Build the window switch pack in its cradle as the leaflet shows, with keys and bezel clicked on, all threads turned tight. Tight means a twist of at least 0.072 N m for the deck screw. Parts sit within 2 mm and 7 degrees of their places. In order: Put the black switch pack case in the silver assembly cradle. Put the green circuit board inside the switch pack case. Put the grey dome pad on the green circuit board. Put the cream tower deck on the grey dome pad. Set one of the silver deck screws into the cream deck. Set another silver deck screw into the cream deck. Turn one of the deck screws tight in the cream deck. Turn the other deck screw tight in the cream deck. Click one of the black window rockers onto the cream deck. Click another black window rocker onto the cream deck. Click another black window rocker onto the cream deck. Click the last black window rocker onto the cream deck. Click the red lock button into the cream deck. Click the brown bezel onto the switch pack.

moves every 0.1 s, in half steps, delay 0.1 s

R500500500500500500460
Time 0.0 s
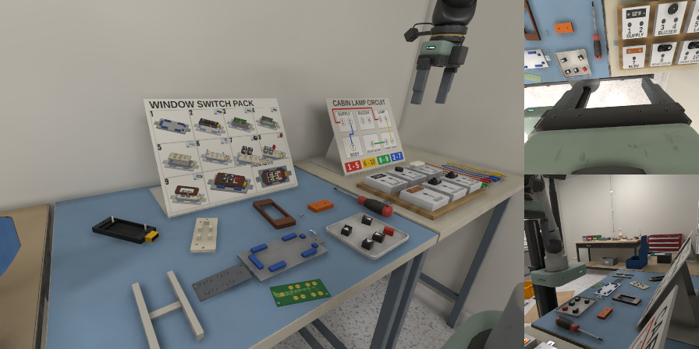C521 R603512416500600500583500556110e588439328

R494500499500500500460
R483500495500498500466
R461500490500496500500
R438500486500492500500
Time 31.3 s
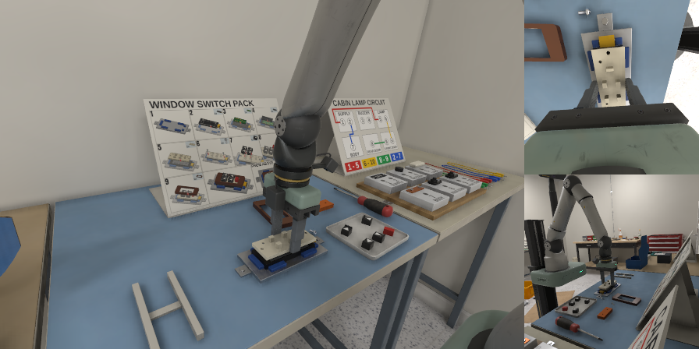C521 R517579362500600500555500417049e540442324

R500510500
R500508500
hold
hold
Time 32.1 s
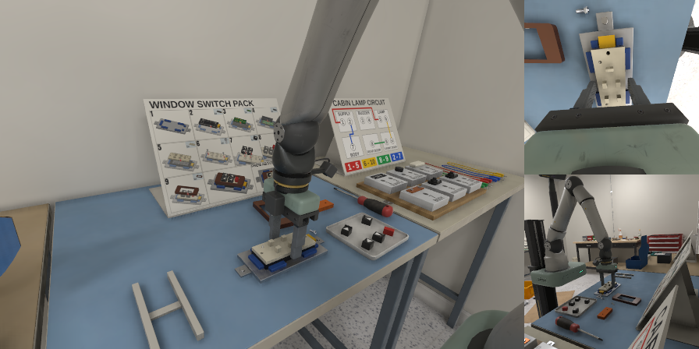C521 R517581362500600500555500417058e539443325

R500490500
R500474500
R501468504500496500500
R506474513500488498500e522490492
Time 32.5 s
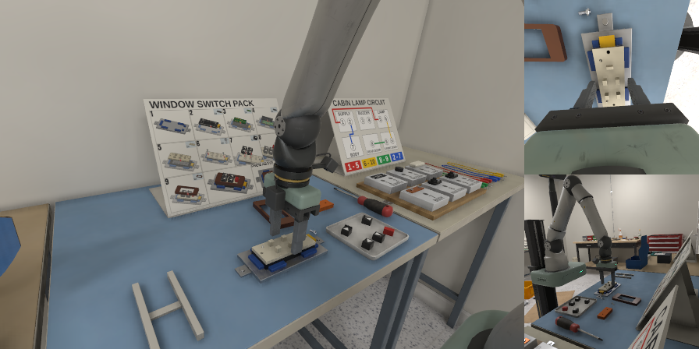C521 R518576362500600500557500418058e541440322

R513486529503472496460e519498508
R519494549505454497460
R526498566505438495460
R533500582507424493489
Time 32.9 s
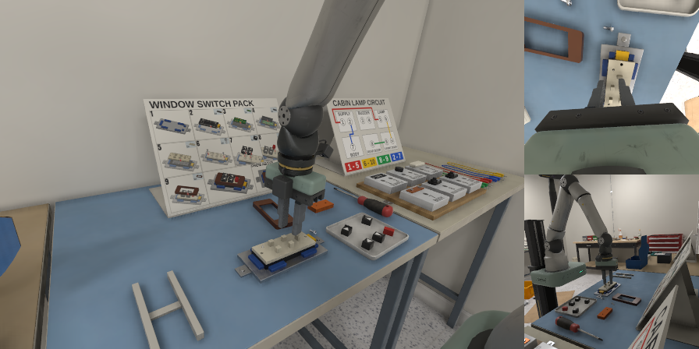C521 R522574374503600504584500446014e545441326

R535500589511416496500
R535500591511414498500
R534504584511420498500
R530510573510430500500
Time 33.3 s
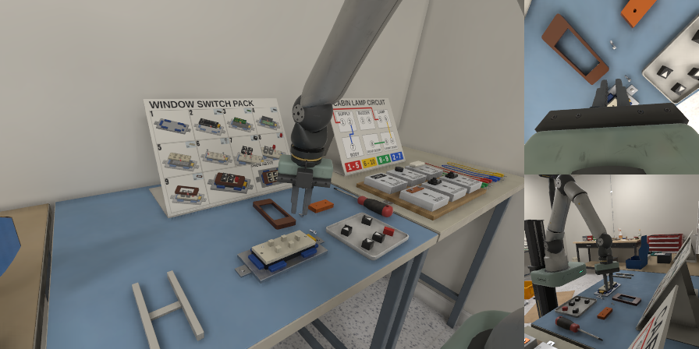C521 R530575393499599513600500506014e554444336

R522516553508448502500
R513524535506466501500
R505524517504482501500
R503518507
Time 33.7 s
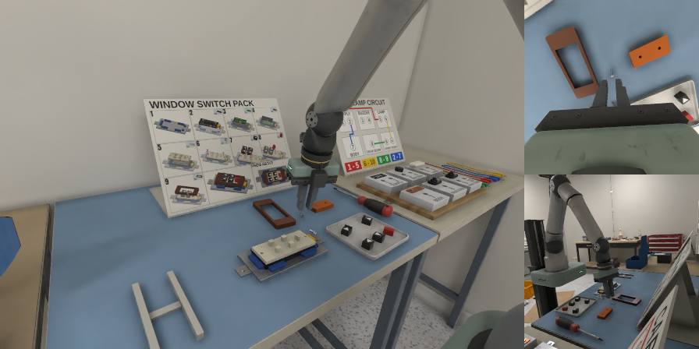C521 R533580400495599516596500528014e560449343

R502508502
R500504500
hold
hold
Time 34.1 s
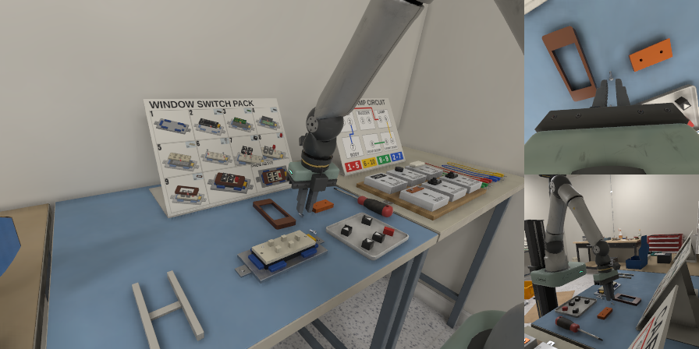C521 R533581400495599516596500528014e560449344

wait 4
R498504500500494500500
R498510500500490498500
R498518500500492498500
R498520500
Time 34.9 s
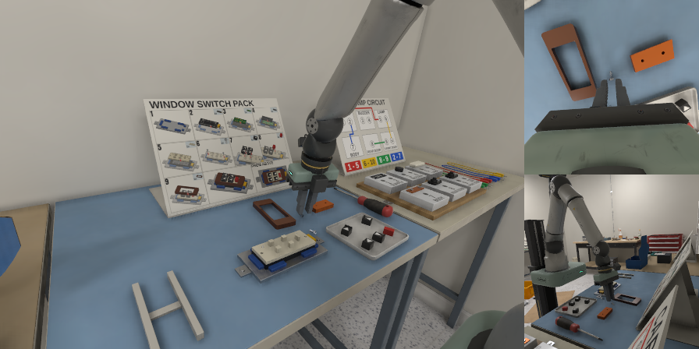C521 R532583400495599516594499533014e559451345

R502518500
R502512500
R500506500
hold
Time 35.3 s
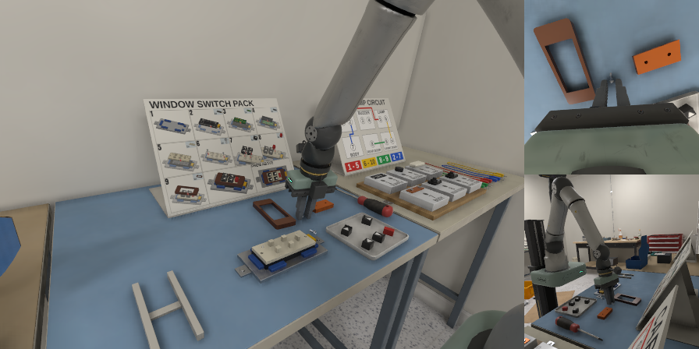C521 R533585400495599516594499533014e559452347

R500500500500500500497
hold
R500500500500500500497
hold
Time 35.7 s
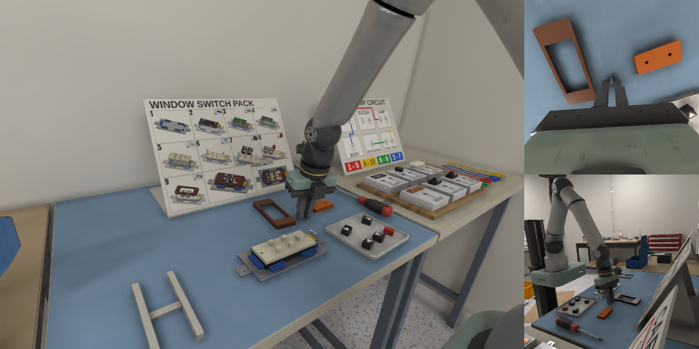C521 R533585400495599516594499533008e559452347

hold
hold
R500474500
R500446500
R501430496494506499500
